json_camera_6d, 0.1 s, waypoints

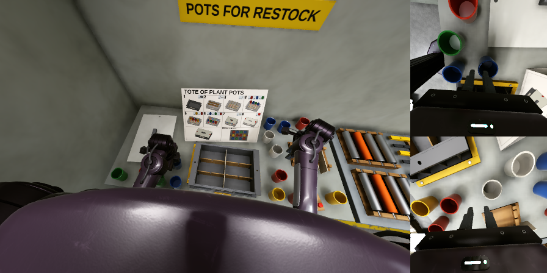R 398 84 685, 0 50 86, 38 -80 47, 25. L -151 129 683, 0 50 87, 14 -86 50, 18. Base. Camera 752, 0 -50 -86
{"right": {"position": [0.398, 0.084, 0.685], "rotation": [-0.924, -0.333, 0.190, 0.383, -0.798, 0.465], "gripper": 0.025}, "left": {"position": [-0.151, 0.129, 0.683], "rotation": [-0.991, -0.117, 0.072, 0.137, -0.858, 0.495], "gripper": 0.018}, "base": [0.000, 0.000, 0.000]}

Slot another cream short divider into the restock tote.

{"right": {"position": [0.538, 0.066, 0.695], "rotation": [-0.345, -0.812, 0.472, 0.939, -0.297, 0.174], "gripper": 0.025}, "left": {"position": [-0.152, 0.129, 0.682], "rotation": [-0.992, -0.112, 0.060, 0.127, -0.858, 0.497], "gripper": 0.018}, "base": [0.000, 0.000, 0.000]}
